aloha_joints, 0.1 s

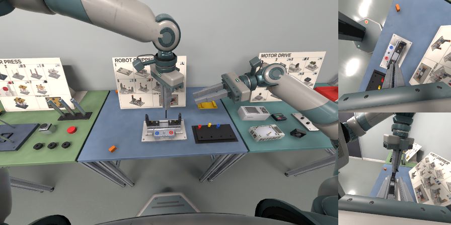R joints 53 63 -42 123 128 -55 -45, 479 -140 226, 0 94 -34, 100 0 0, 28. L joints 126 13 -110 111 120 -70 29, 480 -15 189, 1 1 -100, 84 54 1, 5. Torso joints 650. Base. Camera 134 -7 524, 67 -4 -74, -6 -100 0
[2.192, 0.221, -1.926, 1.930, 2.089, -1.215, 0.505, 0.04, 0.918, 1.098, -0.728, 2.151, 2.237, -0.955, -0.782, 0.22, 0.650, 0.000, 0.000, 0.000]

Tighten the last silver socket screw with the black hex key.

[2.275, 0.169, -2.031, 1.918, 2.175, -1.112, 1.021, 0.03, 0.919, 1.098, -0.728, 2.152, 2.237, -0.955, -0.781, 0.22, 0.650, 0.000, 0.000, 0.000]
